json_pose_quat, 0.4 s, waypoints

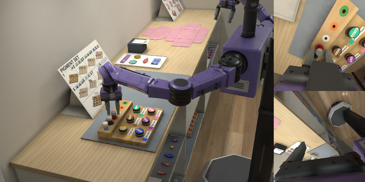R 305 -491 262, 13 37 -92, -95 32 0, 94. L 529 506 90, 0 -1 -100, -87 -48 0, 34. Base. Camera -206 1497 885, 45 -75 -49, -87 -49 -6
{"right": {"position": [0.305, -0.491, 0.262], "rotation": [0.163, -0.572, 0.795, 0.114], "gripper": 0.094}, "left": {"position": [0.529, 0.506, 0.090], "rotation": [0.005, 0.862, -0.508, 0.006], "gripper": 0.034}, "base": [0.000, 0.000, 0.000]}

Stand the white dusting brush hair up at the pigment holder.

{"right": {"position": [0.244, -0.552, 0.239], "rotation": [0.167, -0.505, 0.841, 0.102]}, "left": {"position": [0.524, 0.459, 0.146]}}
